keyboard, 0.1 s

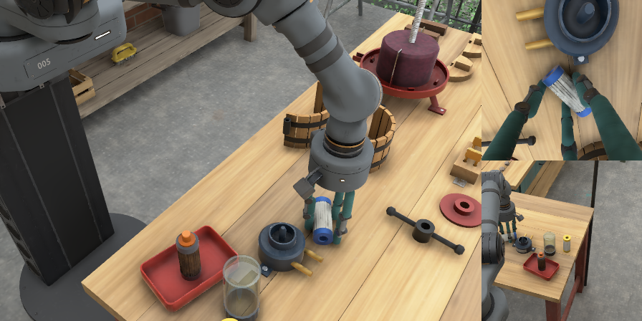R 165 688 560, 0 100 0, -100 0 9, 52. Base. Camera 1465, 0 68 73, 100 0 0

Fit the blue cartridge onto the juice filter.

> r2 x7
